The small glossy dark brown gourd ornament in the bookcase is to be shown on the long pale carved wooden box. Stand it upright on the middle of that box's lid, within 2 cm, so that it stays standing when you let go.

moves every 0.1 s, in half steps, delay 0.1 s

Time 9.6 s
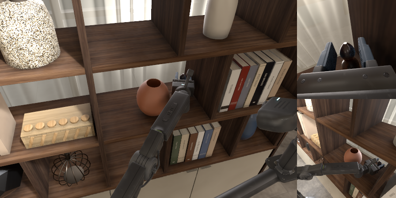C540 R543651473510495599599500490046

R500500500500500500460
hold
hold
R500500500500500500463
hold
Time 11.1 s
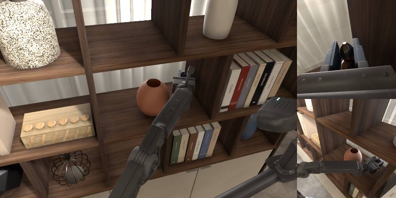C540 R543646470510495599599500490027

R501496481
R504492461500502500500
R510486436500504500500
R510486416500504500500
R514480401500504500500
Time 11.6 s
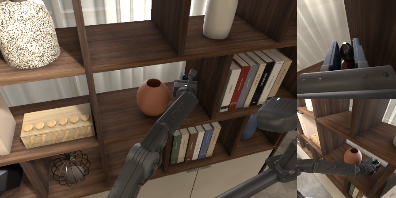C540 R544643457513495599599500487027

R512480397500504500500
R507478393500504500500
R497480393
R474480401500498500500
R449484410500492500500
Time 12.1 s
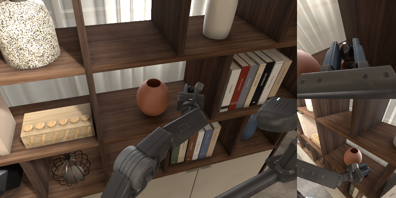C540 R544638429516495599599500484027

R427486424500486500500
R412488435498482499500
R405488440498480499500
R402488440500480500500
R402488440500480500500
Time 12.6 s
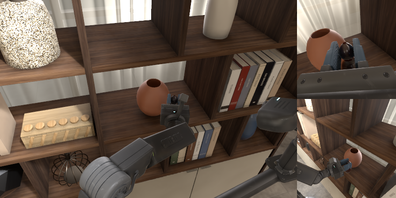C540 R521634411502495600600500498027

R402488440500480500500
R404490441500480500500
R404490441500480500500
R401490442500480500500
R401490442499480502500
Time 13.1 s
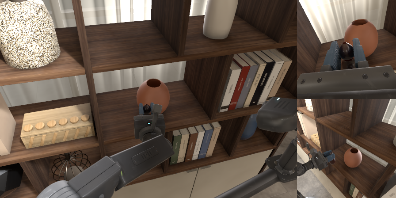C540 R496631394485494599599500515027

R400490446497480500500
R398490452498480499500
R398492457500482500500
R397494461500482500500
R398494467500482500500
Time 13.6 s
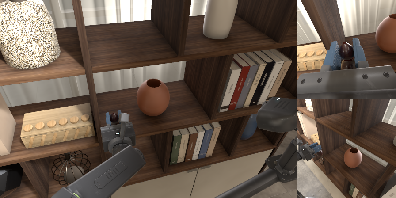C540 R469629381469494595595500531027

R399496472500482500500
R399496475500484500500
R399498478500484500500
R403498480498484499500
R410498483500486500500
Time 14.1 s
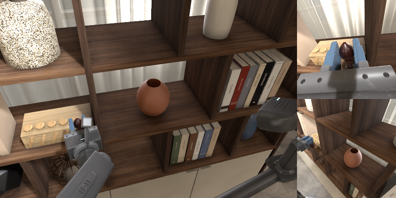C540 R442628375456495590590500544027

R430498488500490500500
R452498492500492500500
R474498495
hold
hold
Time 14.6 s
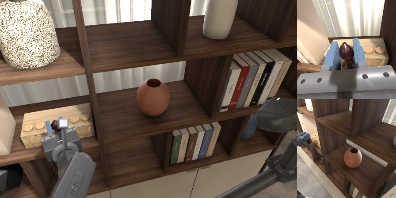C540 R430628373451495587587500549027

hold
hold
R493500517
R485500534
R476500552
R469500569
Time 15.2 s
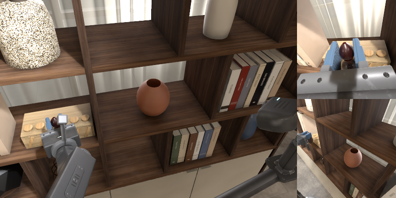C540 R427628379451495587587500549027

R463502580
R462502581
R462500581
R464502578
R472512564
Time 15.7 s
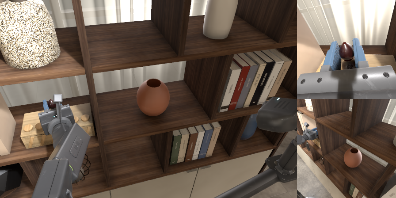C540 R417629401451495587587500549027

R482522544
R491524523
R497520508
hold
hold
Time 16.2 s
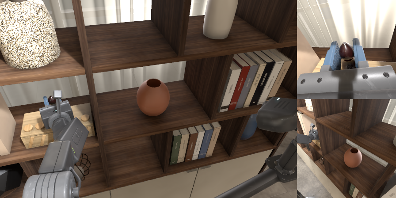C540 R415633407451494587587500549027

R501504498498500499533
hold
hold
hold
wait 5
R500500500
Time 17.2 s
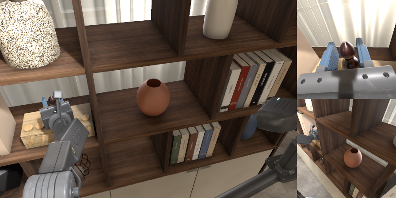C540 R415634407451495587587500549047

hold
hold
R500500497
R507498488
R516496472
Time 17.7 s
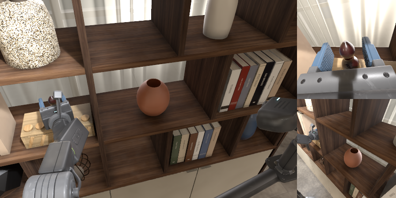C540 R415634406451495587587500549060

R527492453
R536488435
R544488423
R547488420
R543488425
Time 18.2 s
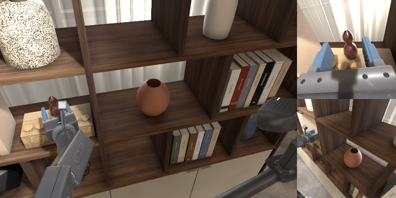C540 R425631389451495587587500549060

R537488433
R530492450
R519494467
R508496486
R502500497
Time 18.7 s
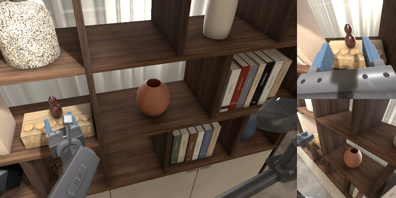C540 R432629377451495587587500549060

hold
hold
hold
hold
hold
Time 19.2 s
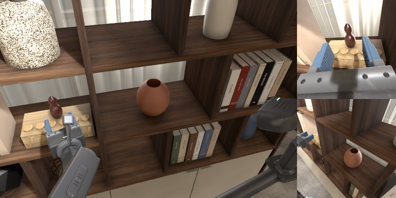C540 R432629377451495587587500549060

hold
hold
hold
hold
hold
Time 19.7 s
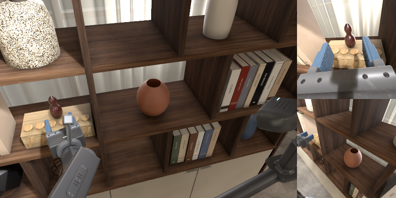C540 R432629377451495587587500549060

done
